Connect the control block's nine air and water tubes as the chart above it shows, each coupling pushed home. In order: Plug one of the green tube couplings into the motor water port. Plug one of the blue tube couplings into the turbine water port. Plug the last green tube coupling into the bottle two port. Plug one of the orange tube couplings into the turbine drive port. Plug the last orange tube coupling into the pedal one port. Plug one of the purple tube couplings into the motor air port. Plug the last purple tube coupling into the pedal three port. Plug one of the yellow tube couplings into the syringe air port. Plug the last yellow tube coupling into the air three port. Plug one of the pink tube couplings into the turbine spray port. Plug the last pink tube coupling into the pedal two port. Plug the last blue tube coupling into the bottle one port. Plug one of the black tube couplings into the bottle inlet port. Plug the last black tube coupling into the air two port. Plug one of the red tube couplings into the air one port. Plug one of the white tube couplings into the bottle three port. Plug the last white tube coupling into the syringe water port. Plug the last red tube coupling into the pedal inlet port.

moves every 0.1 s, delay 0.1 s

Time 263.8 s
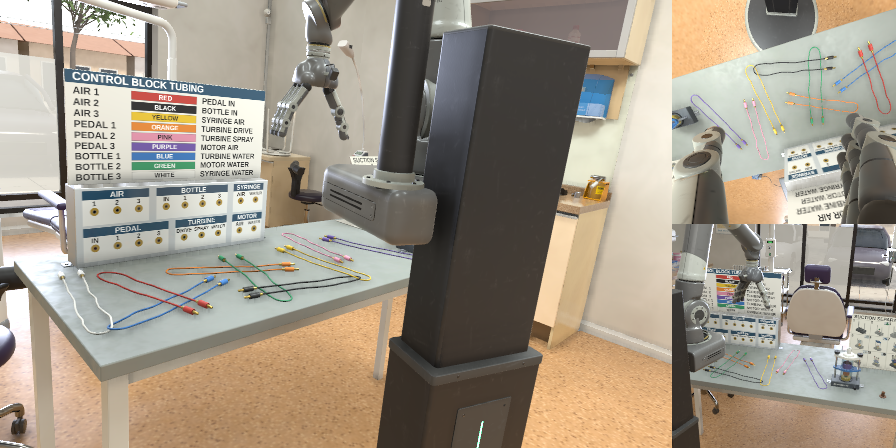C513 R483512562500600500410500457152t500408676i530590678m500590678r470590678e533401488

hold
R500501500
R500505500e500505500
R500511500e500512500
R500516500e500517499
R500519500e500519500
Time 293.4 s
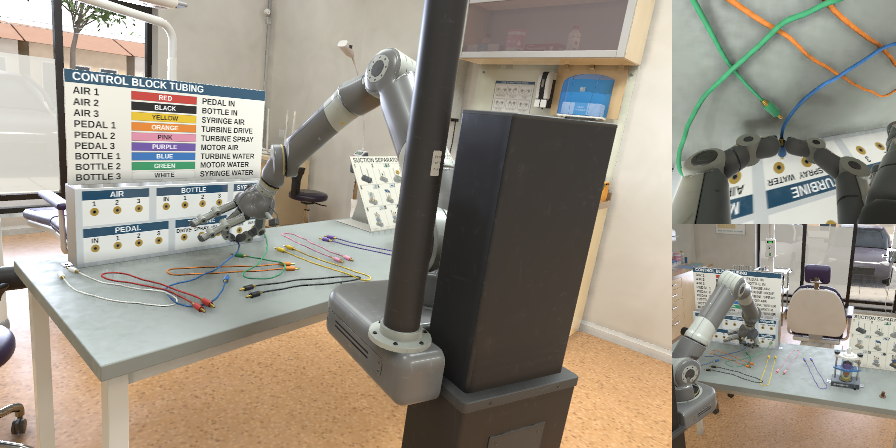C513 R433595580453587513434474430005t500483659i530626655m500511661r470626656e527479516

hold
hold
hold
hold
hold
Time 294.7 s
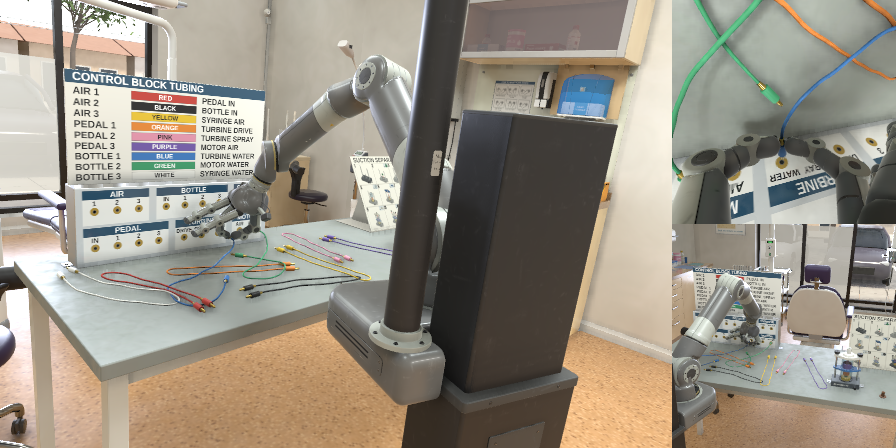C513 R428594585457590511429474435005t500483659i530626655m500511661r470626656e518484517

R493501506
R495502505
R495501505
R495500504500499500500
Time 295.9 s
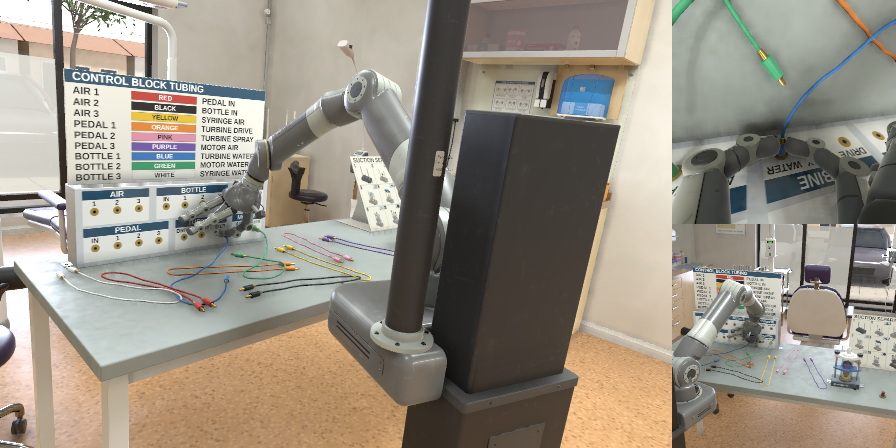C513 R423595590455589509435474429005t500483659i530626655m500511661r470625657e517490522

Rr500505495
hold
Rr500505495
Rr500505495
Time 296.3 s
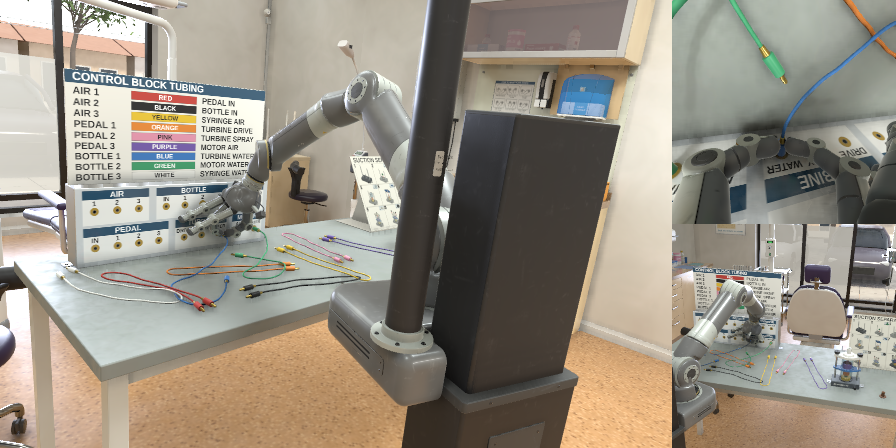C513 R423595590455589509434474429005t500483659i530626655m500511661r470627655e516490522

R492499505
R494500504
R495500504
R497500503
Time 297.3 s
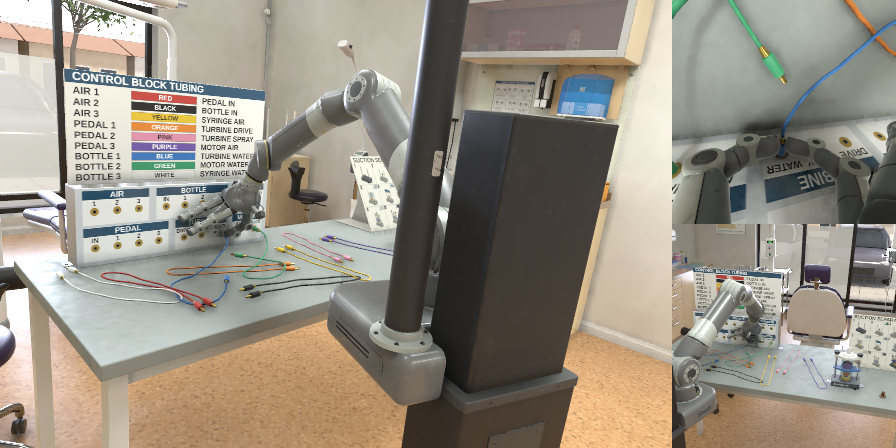C513 R423595590456589510434475429005t500483659i530626655m500511661r470628654e516490521

Rt500496500m500504500
Rt500495500m500505500r500502498
R498500503498504499500t500495500i500499501m500507500r500499501
R498500502t500499499m500505499
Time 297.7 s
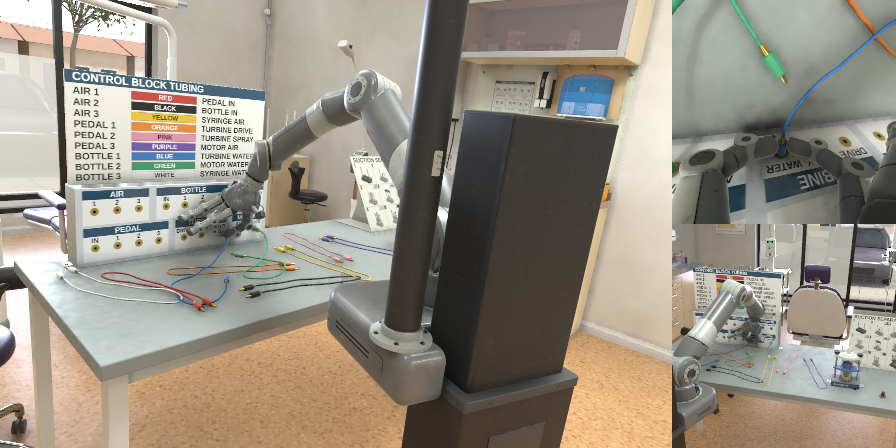C513 R423595590455589509434474429013t500479659i530626655m500515661r470628654e517490522

Rr500497503
Ri500499501m500501499
Rt500501500
R499497502r500496503
R501494501
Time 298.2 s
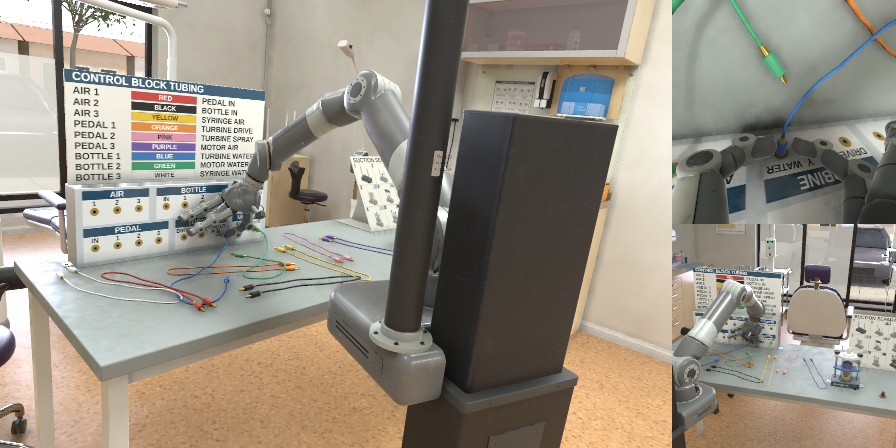C513 R423595590455589509434474429017t500479658i530625656m500519660r470628654e517490522

R507490497r500496503
R514487493499502499500r500498501
R521490486501494499500r500495503
R524495479503484498500r500502498
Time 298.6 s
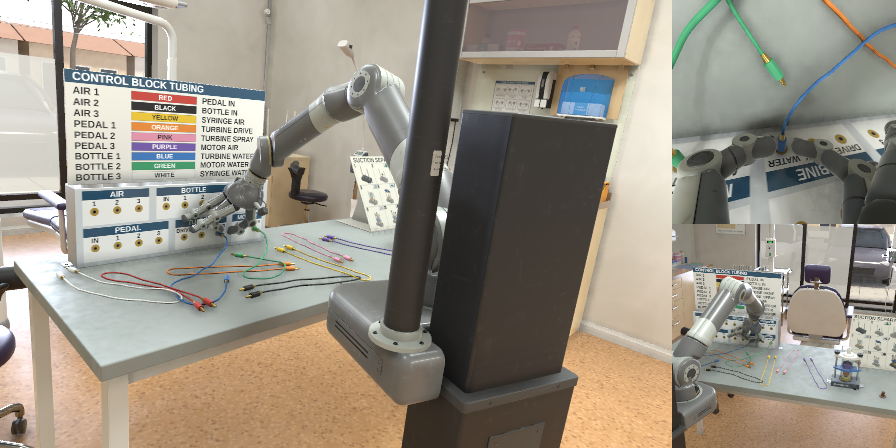C513 R428590587456589509437476427017t500479658i530625657m500519660r470617663e521484519

R526499479505475497500r500507494
R526502480507468498500r500512489e526495502
R521507483507470499500r500510491
R515509487505476500500r500505496
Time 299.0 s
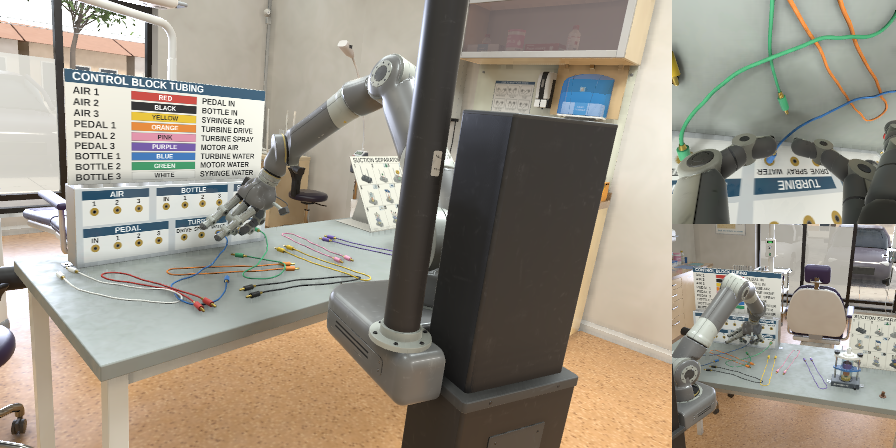C513 R439591578457590500472486405017t500479658i530625657m500519660r470621660e532481519

R509509492503486500500
R504508497501494500500r500504496
R501504499r500502498
Rr500501499
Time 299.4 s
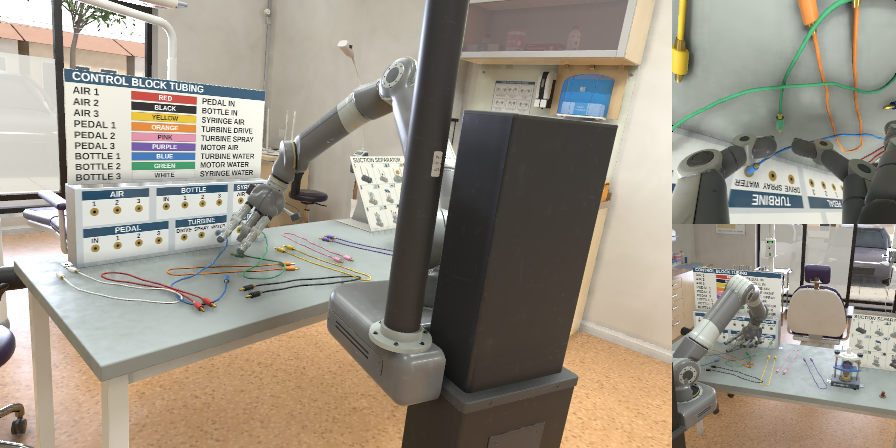C513 R442594576457590496486489402017t500479658i530625657m500519660r470624657e535482521

hold
hold
R500505500
R500511500t500502499i500498502m500497499r500497502
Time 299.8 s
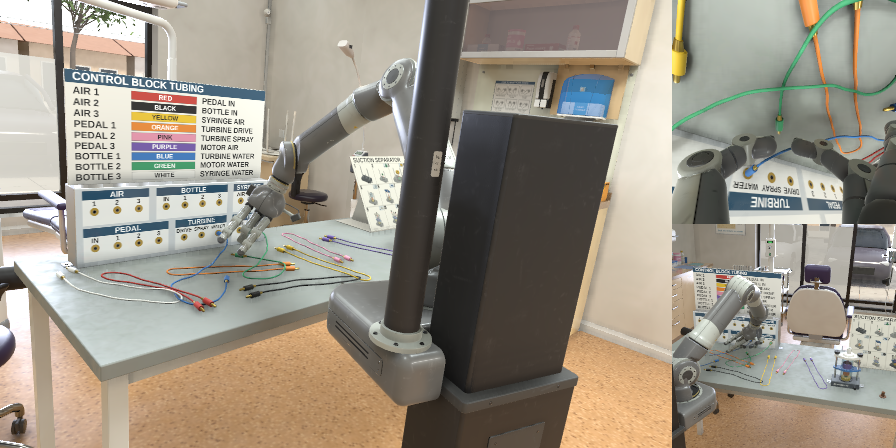C513 R442595576457590496486489402017t500479658i530625657m500519660r470625657e535483522

R500518500t500500499i500500501m500500501r500499500
R500522500t500501500m500499500r500501500
R500519500
R501513500
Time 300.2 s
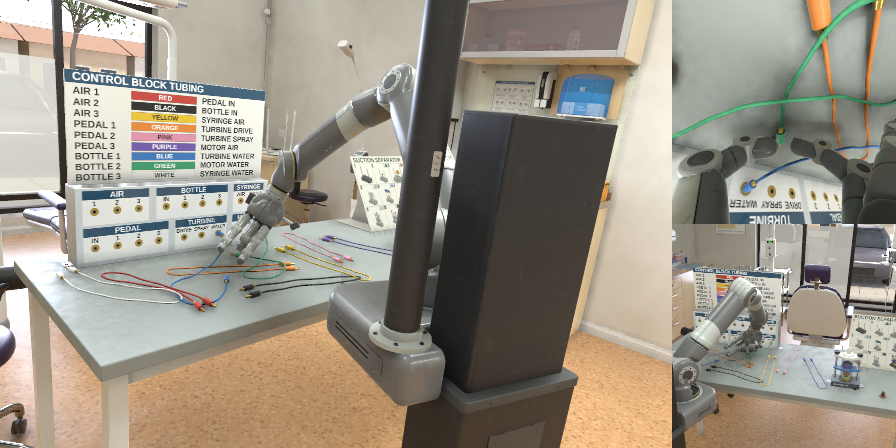C513 R442604576457590496486489402015t500480658i530624658m500518660r470625657e534487525

R501508500i500501499
R500504500
Rt500499501
R501503499i500502498
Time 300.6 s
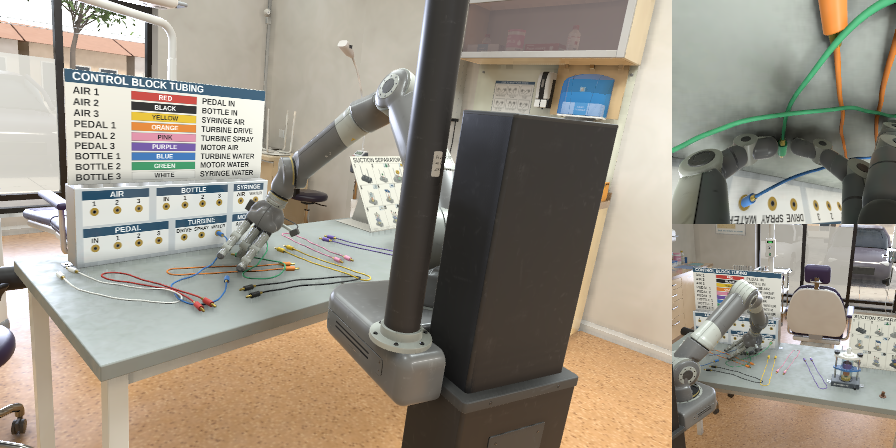C513 R442605576457590497486490402014t500481657i530623659m500518660r470625657e534488526

hold
Rt500498502
Rt500502501i500502498m500496500
Rt500503501m500495500
Rt500504501
R500503499t500503501m500495500
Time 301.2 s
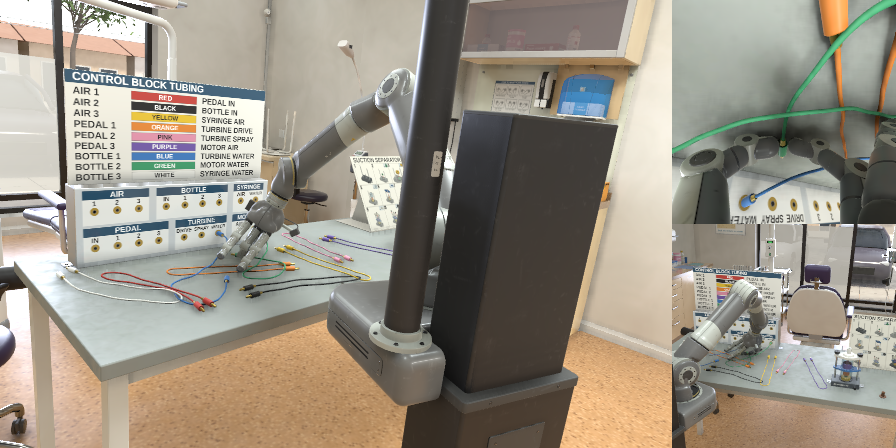C513 R442605576457590497486490402007t500483657i530622659m500514660r470625657e534488525

Rt500503501m500495500
Rt500500499i500502498m500496498r500499501
Rt500506496i500499501m500486491r500495505
Rt500512493i500495504m500478485r500493506
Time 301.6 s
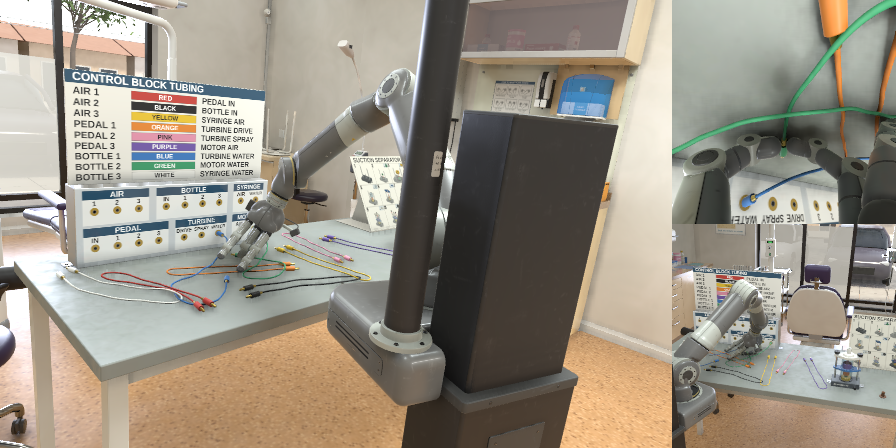C513 R442605576457590497486490402006t500484656i530621660m500513660r470623659e534488526

Rt500514492i500492506m500476483r500493506
Rt500515492i500491507m500475483r500492506
Rm500474483r500492506
Ri500492506r500492506
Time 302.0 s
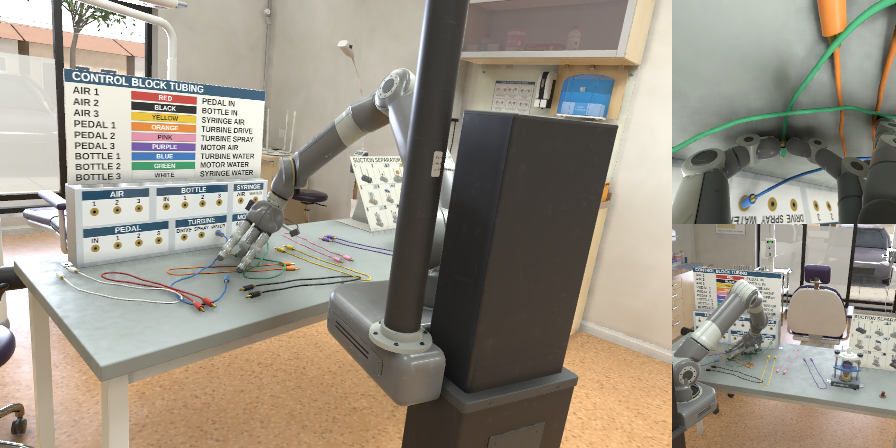C513 R442605576457590496486489402005t500484657i530617663m500513660r470615665e534488526

Rt500516491m500474482r500492505
Ri500507494r500509493
Ri500513489r500512490
Ri500513488r500514489
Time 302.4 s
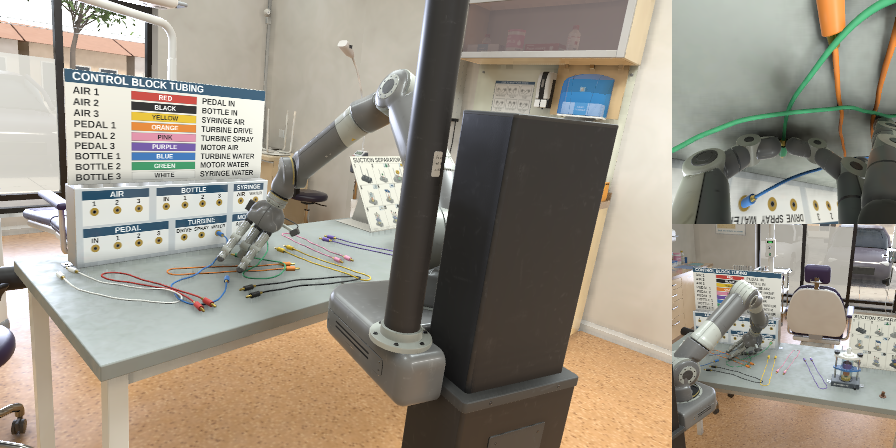C513 R442605576457590496486489402005t500484657i530622660m500513661r470617664e534488526

Ri500506494r500510492
Ri500499500
Ri500498502
hold
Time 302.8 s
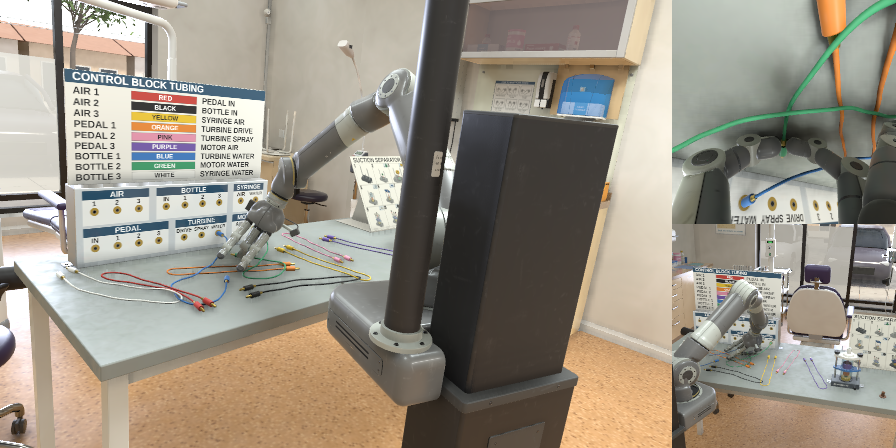C513 R442605576457590497486489402005t500484657i530622659m500513661r470626655e534488526

hold
hold
hold
R500501500
R500497500
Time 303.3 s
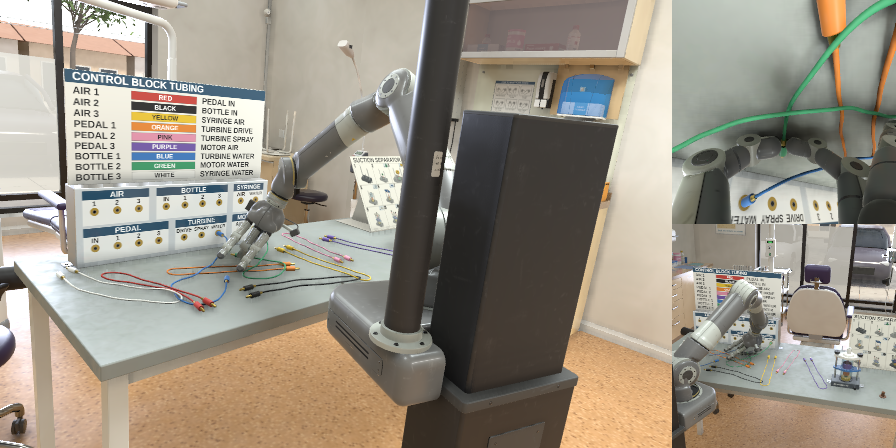C513 R442605576457590497486489402005t500484657i530624657m500513661r470627655e534488525

R499487499499501500500
R498475498499503501500
R493463494498509501500
R487456490496517501500
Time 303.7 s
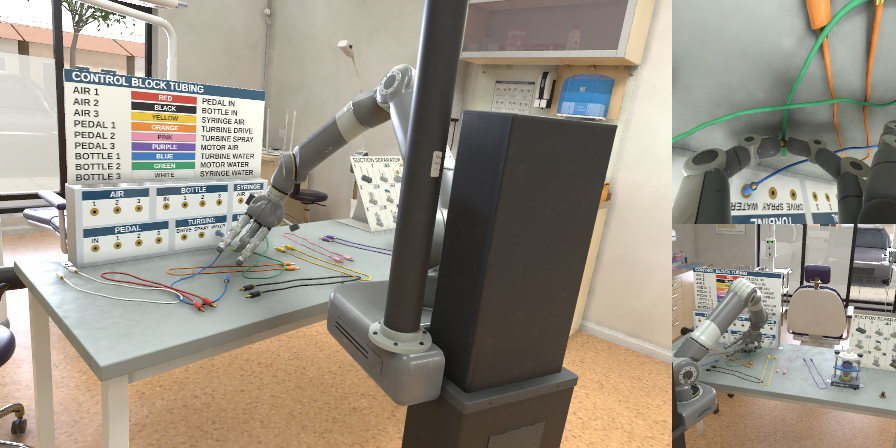C513 R441598576456590497482488402005t500484658i530625657m500512661r470626655e535482521

R480452485494525502500
R476453483494529503500
R476459486495527504500
R477469491496522504500
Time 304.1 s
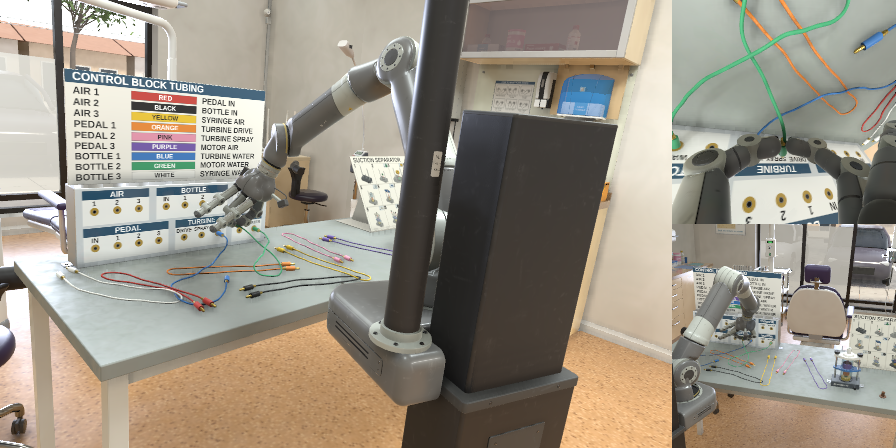C513 R432577569453588508447479418005t500484658i530625657m500512661r470626655e529469504

R481485501497514502500
R486497507499506501500
R491502508
R496502505500500500500
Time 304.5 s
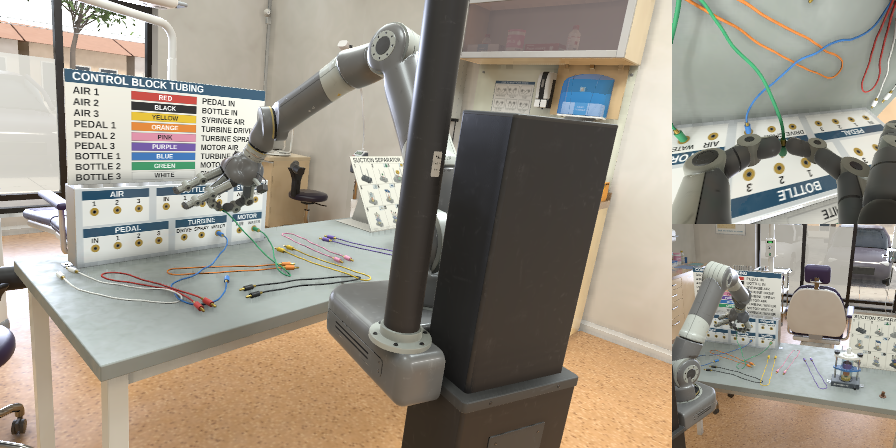C513 R424571570453587513434474430005t500484658i530625657m500512661r470626655e525469502

hold
hold
R500500500
hold
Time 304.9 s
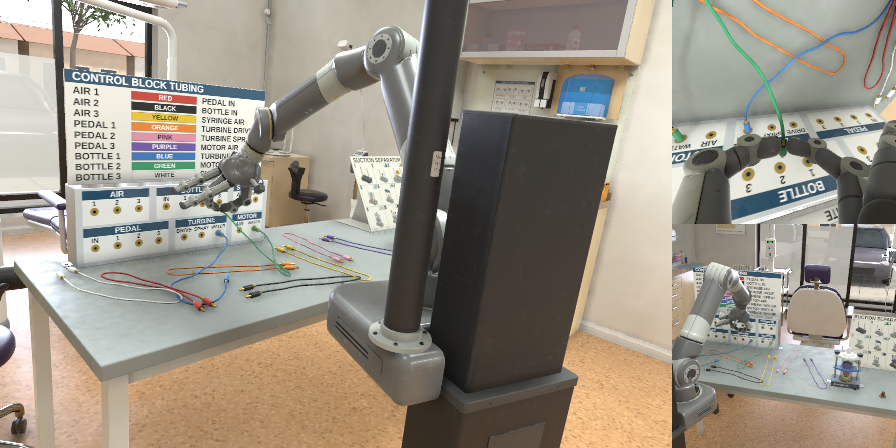C513 R424571571453587513434475430005t500484658i530625657m500512661r470626655e524470503

R499500500
R497500503500501501500
R495500506500502500500
R491500509499502500500
R488499512500502500500
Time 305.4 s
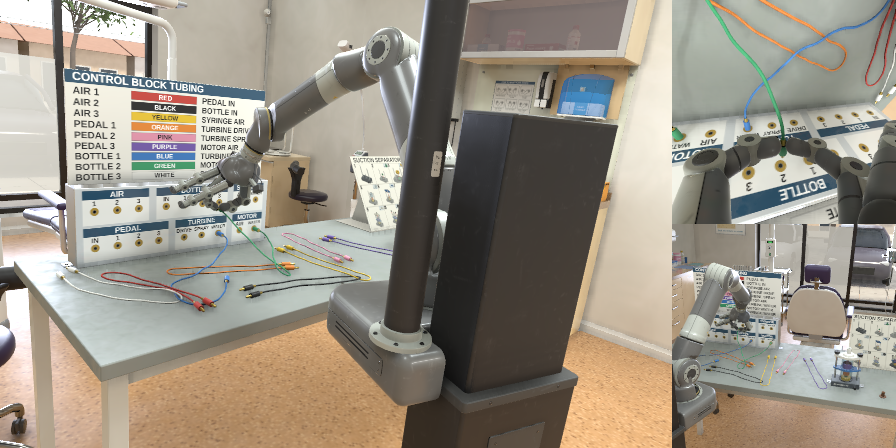C513 R422571572453587514432474431005t500484658i530625657m500512661r470626655e522471504

R488499513500503500500
R489500510
R492501508
R494502506
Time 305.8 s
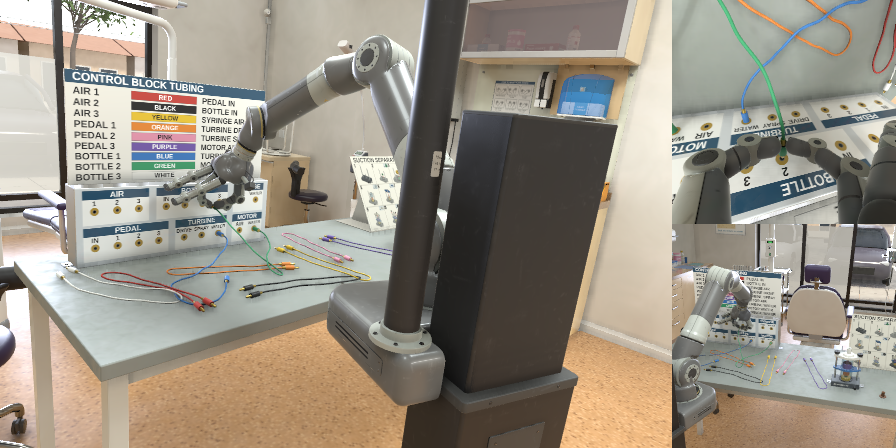C513 R417571577453587514430474433005t500484658i530625657m500512661r470626655e518475507

R495500505
R495500505
R494499506
R493499507
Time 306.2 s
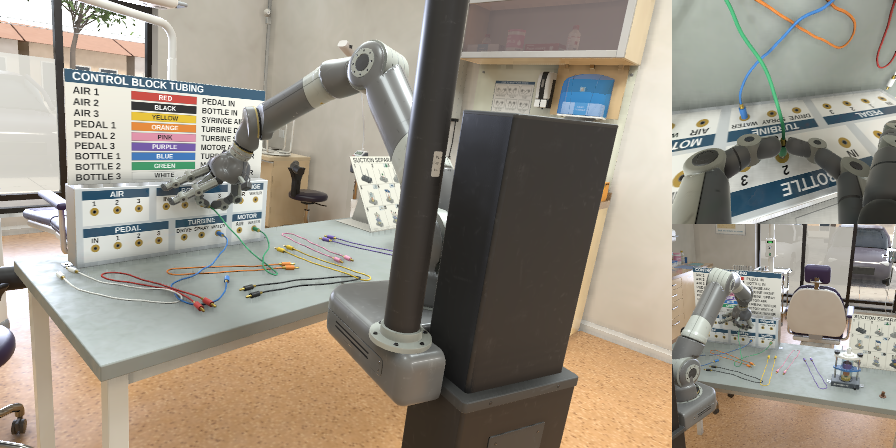C513 R415572579453587514430474433005t500484658i530625657m500512661r470626655e516477509

R493499508
R493499510
R492499510r500501499
R491499510r500502498
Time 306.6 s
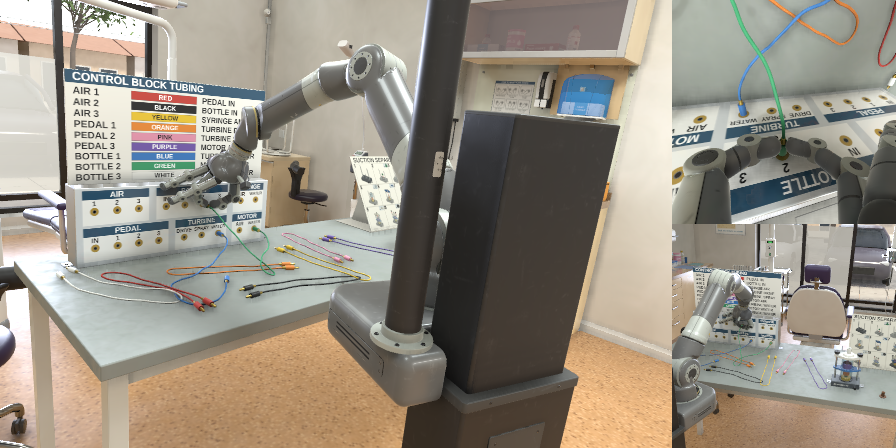C513 R414572581453587514432474431005t500484658i530625657m500512661r470627654e516479510

Rr500502498
hold
Rr500502498
hold
hold
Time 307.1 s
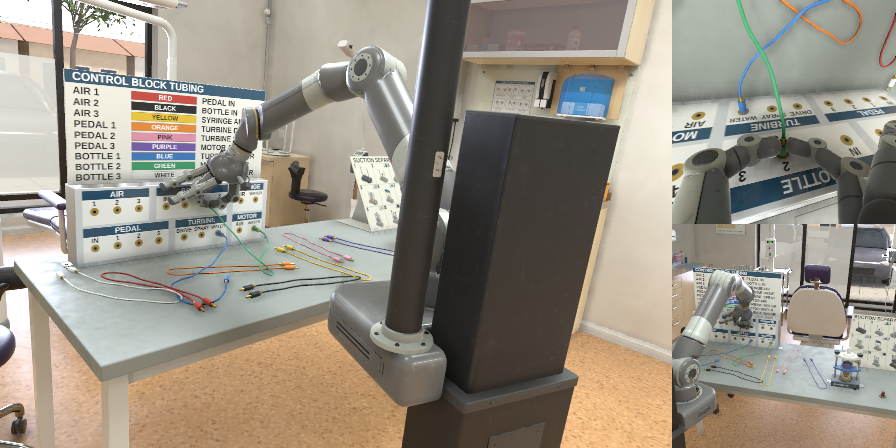C513 R413572581452587514433474430005t500484658i530625657m500512661r470628654e516479511

R495499505
R497500503
hold
hold
Rt500512493m500480487r500499500
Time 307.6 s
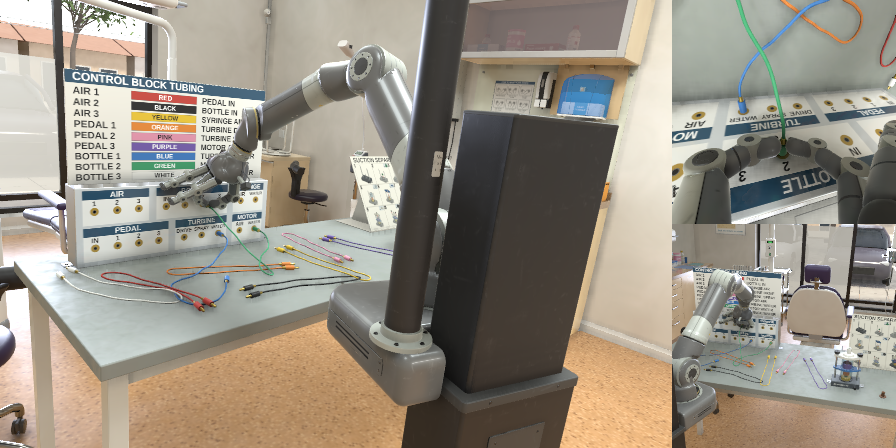C513 R413572581452587514433474430005t500484658i530625657m500512661r470628654e516478510

Rt500504498m500492496
Rt500499500m500501500r500501500
R497500503t500498500m500502500r500500501
Rt500496500m500504500r500499502
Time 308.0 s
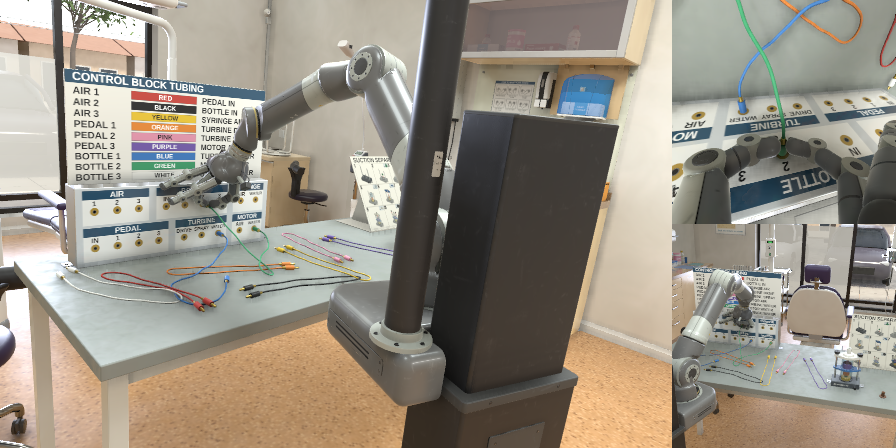C513 R413572581452587514433475430006t500484658i530625657m500513660r470628653e516478510

Rt500495500m500505500
Rt500494500m500509500
Rm500506500r500498502
Rr500497503
